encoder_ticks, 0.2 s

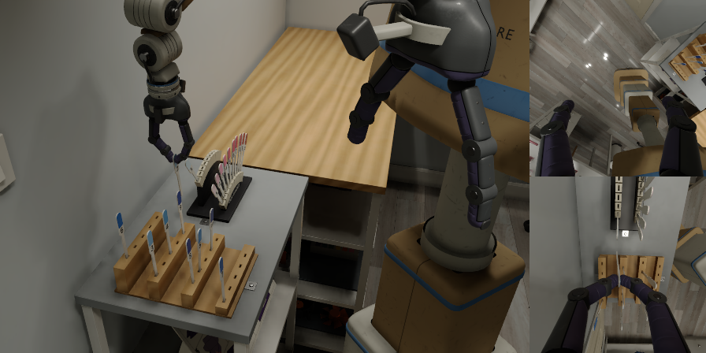R joints 90 52 -117 86 -68 1 -11, 370 -439 222, -6 -5 -100, -70 71 1, 0, tips 0 -5 145, 0 8 146. L joints 135 18 -108 96 -83 41 -106, 369 178 536, 0 0 -100, 0 -100 0, 126, tips 0 75 146, 0 -74 147. Torso joints 723. Base. Camera 672 441 770, -43 -72 -54, -87 50 2
3071,2640,721,3022,1278,2065,1928,0,0,-5,145,0,8,146,3580,2254,820,3145,1099,2519,841,126,0,75,146,0,-74,147,723,0,0,2048

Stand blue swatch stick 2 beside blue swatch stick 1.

3079,2643,703,3062,1198,2054,1961,0,0,10,137,0,-16,133,3580,2254,820,3145,1099,2519,841,126,0,75,146,0,-74,147,723,0,0,2048
